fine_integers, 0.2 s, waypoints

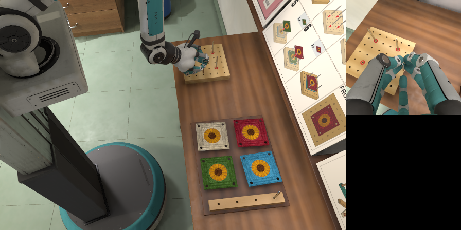R 577 64 932, 76 9 -65, -45 -65 -61, 24, tips 0 -12 147, 13 -5 147, 6 6 147, -23 31 147, -10 -3 148. Camera 242 -611 1755, 14 51 -85, 93 -37 -6
57700,6356,93157,-23139,10030,-10069,2369,0,-1244,14694,1318,-466,14727,552,647,14676,-2261,3128,14680,-963,-332,14751

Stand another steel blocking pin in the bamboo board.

58774,16447,92835,-23189,9499,-9855,894,0,-1180,14666,1197,-426,14718,177,9,14296,-2243,3147,14697,-211,-56,14312
